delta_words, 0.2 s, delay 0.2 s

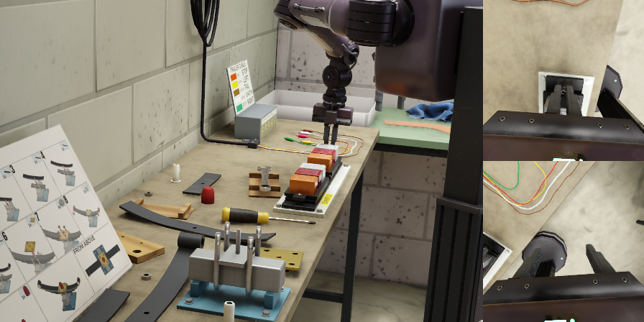R 477 442 2434, 0 100 0, 85 0 53, 79. L 282 542 2283, -3 100 3, 96 4 -26, 8. Base. Camera 609, 1 25 97, 100 -5 0

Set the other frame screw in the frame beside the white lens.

R right 0 tipaway 0 L right 1 down 9 near 1 close 3 B500500500
